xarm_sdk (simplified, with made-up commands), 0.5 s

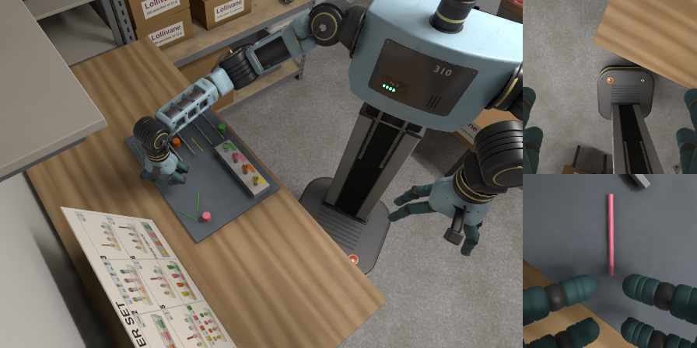R 455 -516 26, 1 0 -100, -36 93 0, 16, tips 19 -16 109, 19 16 109, -19 16 109, -19 -16 109. L 434 126 370, 0 0 -100, 0 -100 0, 112, tips 19 66 131, 19 -66 131, -19 -66 131, -19 66 131. Base. Camera 830 -38 965, -48 -22 -85, -48 88 4
right.set_servo_cartesian([455.2, -515.6, 25.8, -179.8, 0.3, -158.8])
right.set_gripper_position(119)
right.move_thumb(18.6, -15.9, 108.6)
right.move_index(18.6, 15.9, 108.8)
right.move_middle(-18.6, 15.6, 109.0)
right.move_ring(-18.6, -15.5, 109.1)
left.set_servo_cartesian([434.1, 125.9, 370.4, -179.9, 0.1, 0.0])
left.set_gripper_position(850)
left.move_thumb(18.6, 66.1, 131.0)
left.move_index(18.6, -66.1, 131.0)
left.move_middle(-18.6, -66.1, 131.0)
left.move_ring(-18.6, 66.2, 131.0)
base.move(0.0, 0.0, 0.0)

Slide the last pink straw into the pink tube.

right.set_servo_cartesian([454.9, -512.0, 8.0, -180.3, -0.4, -158.2])
right.set_gripper_position(120)
right.move_thumb(18.6, -16.0, 108.6)
right.move_index(18.6, 16.1, 108.4)
right.move_middle(-18.6, 15.2, 108.5)
right.move_ring(-18.6, -15.7, 108.9)
left.set_servo_cartesian([434.0, 125.8, 370.5, -180.0, 0.1, 0.0])
base.move(0.1, 0.1, 0.0)
